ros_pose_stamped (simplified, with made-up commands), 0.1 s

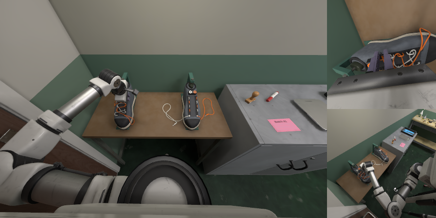R 714 223 136, 43 0 -90, -90 -1 -43, 13. Base. Camera 245 1 603, 63 1 -77, 1 -100 0
pose: {position: {x: 0.7136, y: 0.2231, z: 0.1363}, orientation: {x: -0.693, y: 0.686, z: -0.157, w: 0.158}}
gripper: {position: 0.0134}
base: {forward: 0.0000, left: 0.0000, turn_left: 0.000}

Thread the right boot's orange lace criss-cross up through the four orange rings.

pose: {position: {x: 0.7152, y: 0.2231, z: 0.1341}, orientation: {x: -0.693, y: 0.686, z: -0.159, w: 0.157}}
gripper: {position: 0.0000}
base: {forward: 0.0001, left: 0.0000, turn_left: 0.000}
